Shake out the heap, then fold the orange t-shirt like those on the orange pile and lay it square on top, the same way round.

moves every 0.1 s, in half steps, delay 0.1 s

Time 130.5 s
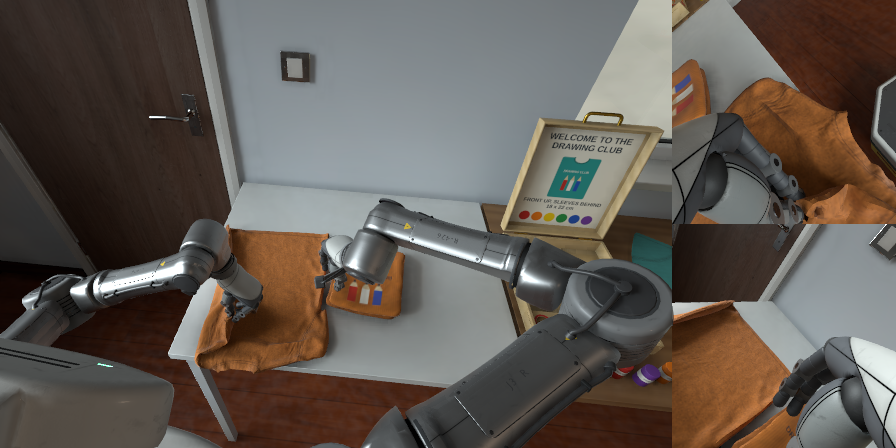C544 R504667383497600508467491594041t514522634i525579636m506580635r489580631e585592313 L448697374462593503408462508000t517459635i526447635m506446635r489448632e366669363

L532532498502500513500t504465484e537482520
L521526496501500510500t504465484
L514518496500500507500t504465484
L506508497t504465484
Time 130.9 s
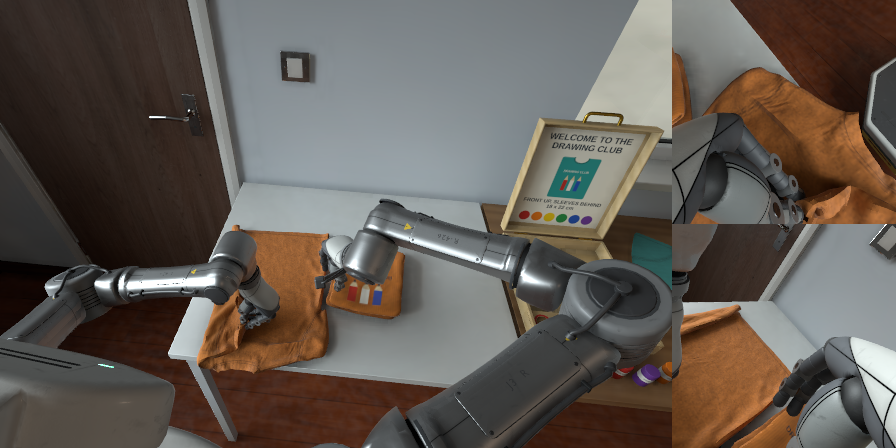C544 R504667383497600508467491594041t514522634i525579636m506580635r489580631e585592313 L454703374454589504412454508000t517459635i526447635m506446635r489448632e371667365

Lt504465484
Lt504465484
Lt504465484
Lt504465484
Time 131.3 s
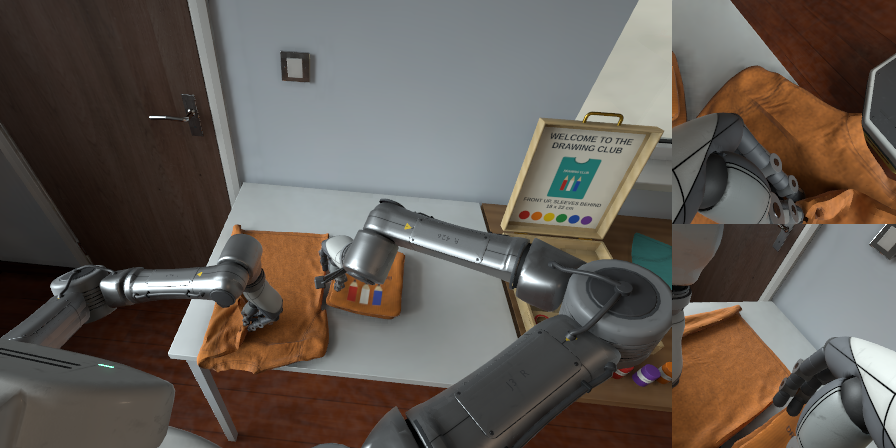C544 R504667383497600509467491594041t514522634i525579636m506580635r489580631e585592313 L455704373453588504412453508000t517459635i526447635m506446635r489448632e373667366

Lt504465484
L498500499t504465484
L498504499t504465484
L498506499t504465484
L501506498t504465484
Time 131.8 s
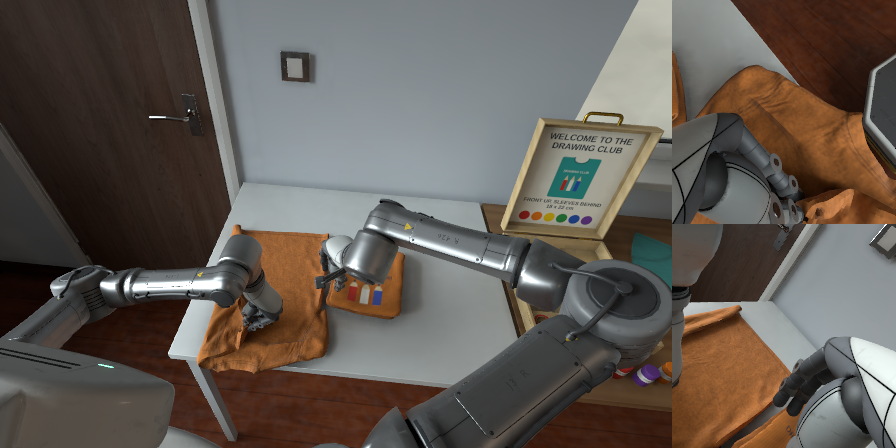C544 R504667383497600508467491594041t514522634i525579636m506580635r489580631e585592313 L455705374453588504412453508000t517459635i526447635m506446635r489448632e373667365

L501506498t504465484
Lt504465484
Lt504465484
Lt504465484
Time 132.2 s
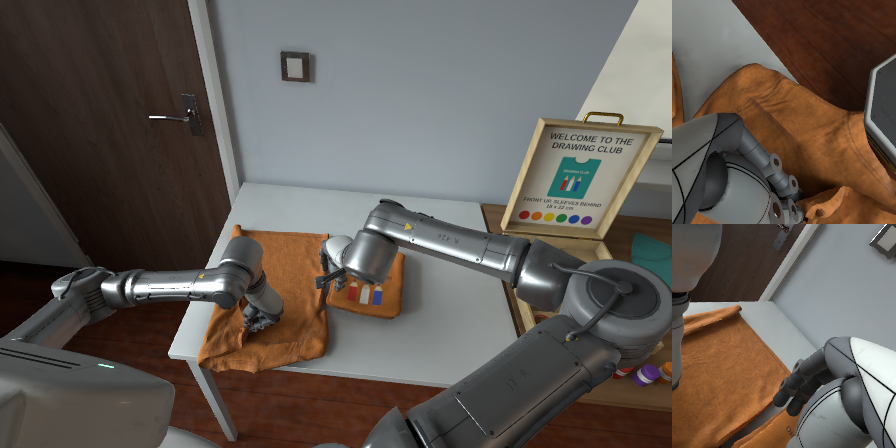C544 R504667383497600508467491594041t514522634i525579636m506580635r489580631e585592313 L455706374453588504412453508000t517459635i526447635m506446635r489448632e373668365

Lt504465484
Lt504465484
Lt504466484
Lt502477490i496509496m500501498r500494501
Lt499499497i500491500m500489500r500487501
Lt497516499i500480500m500483500r500477500
Lt497520500i499479499m500479500r500483499
Li499482500r500491499
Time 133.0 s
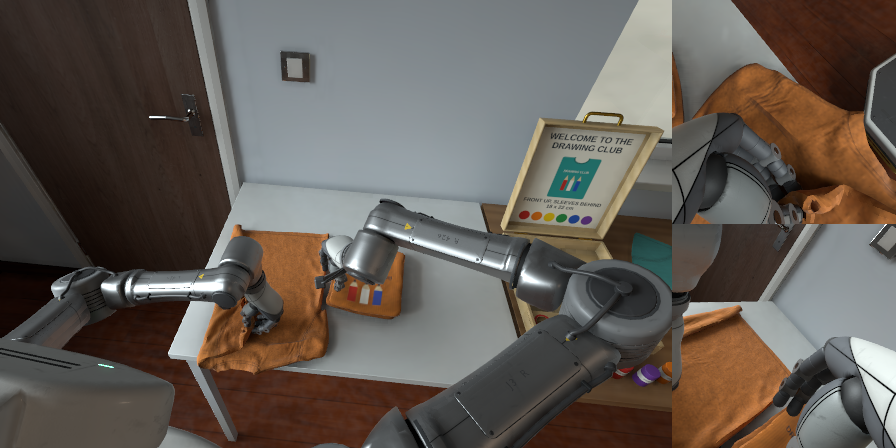C544 R504667383497600508467491594041t514522634i525579636m506580635r489580631e585592313 L455706374453588504412453508015t516465634i526434636m506433635r489431632e373668365

Lt499506500i499493500m500493500r500494500
Lr500496500
hold
hold
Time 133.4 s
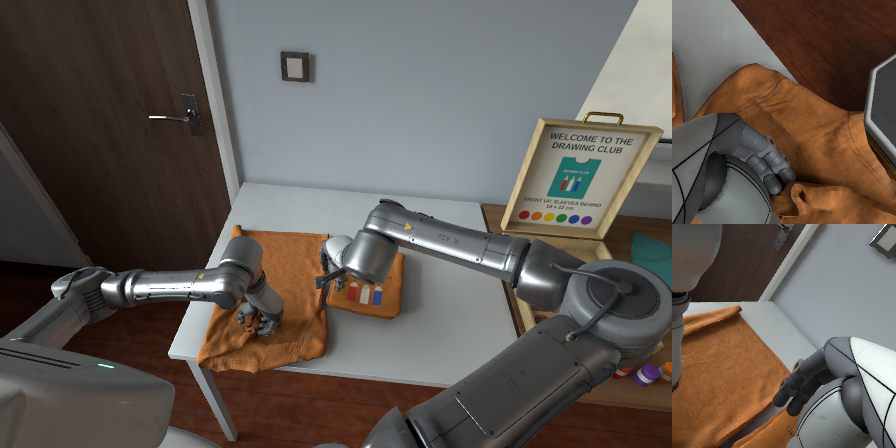C544 R504667383497600508467491594041t514522634i525579636m506580635r489580631e585592313 L455706374453588504412453508037t514476634i525423635m506423635r489422631e373668365

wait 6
L504498498500500496500t500503500i500497500m500497500r500497500
L511496497500500493500
L521492496500500488500
L527490497500500484500
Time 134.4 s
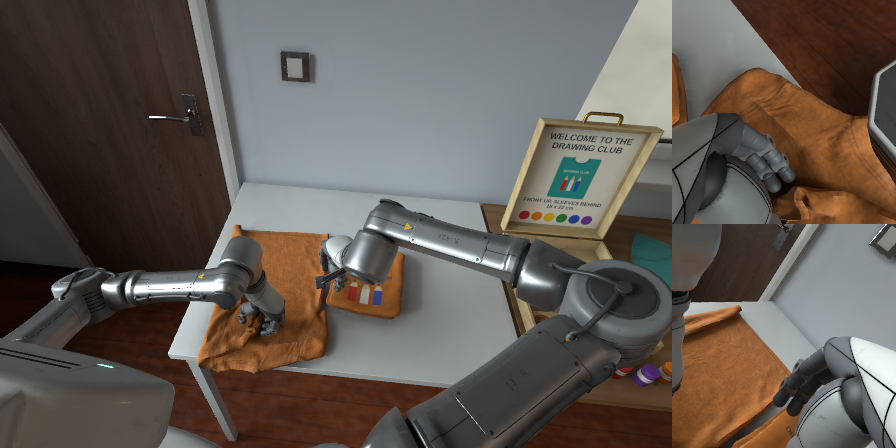C544 R504667383497600508467491594041t514522634i525579636m506580635r489580631e585592313 L458705373457590504410457508042t514479634i525420635m506420635r489420631e373669365

L531484499499498478500
L530478501498498476500
L527470505498498476500
L525462512500496477500
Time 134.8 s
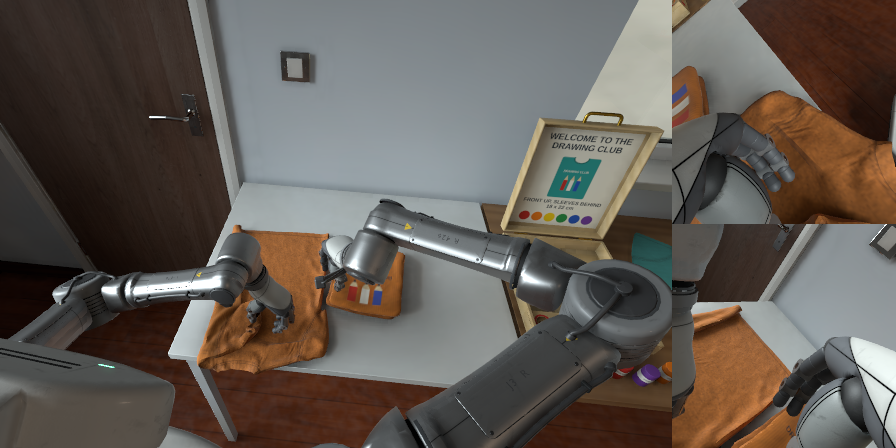C544 R504667383497600508467491594041t514522634i525579636m506580635r489580631e585592313 L465702374472596502404471508043t514479634i525420635m506420635r489419631e373671363

L517458519500492477500
L506458525500490479500
L495460536501486482500
L486460547501482487500
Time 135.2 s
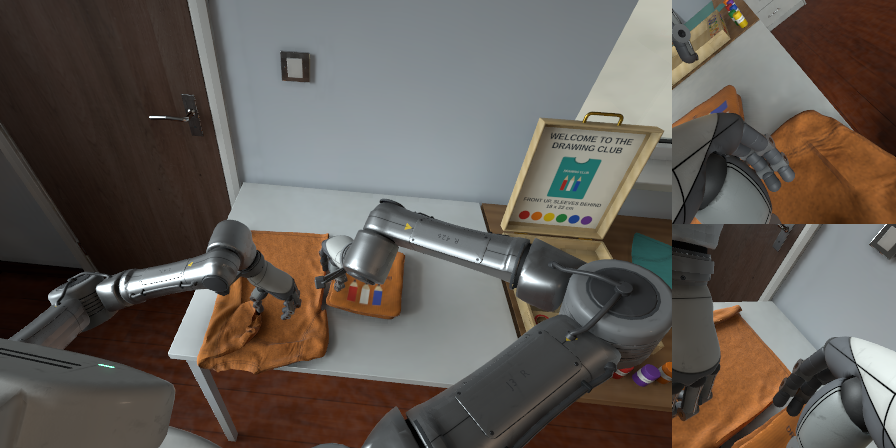C544 R504667383497600508467491594041t514522634i525579636m506580635r489580631e585592313 L468693379486599501401486501043t514479634i525420635m506420635r489419631e371671363

L478464554500482488500
L475466555502484489500
L470472554501486491500
L467474557502486492500
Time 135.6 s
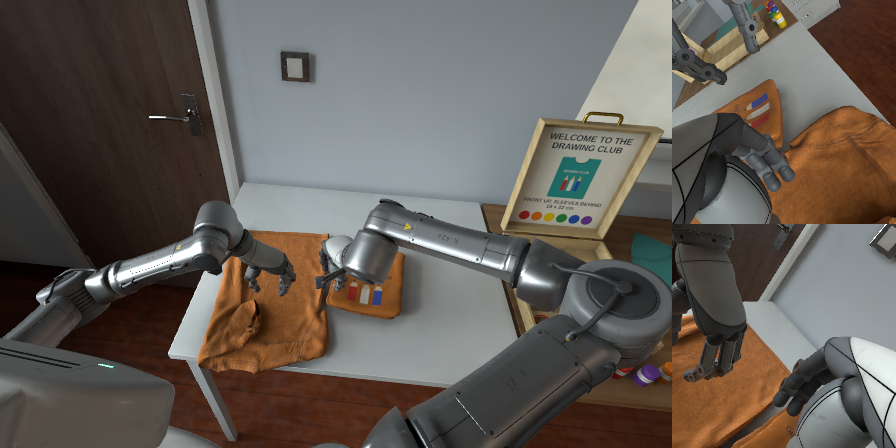C544 R504667383497600508467491594041t514522634i525579636m506580635r489580631e585592313 L464687391493600499401493489043t514479634i525420635m506420635r489419631e366668364

L464478558502488492500
L461480554501488494500
L463482548501490494500
L467484541501492494500
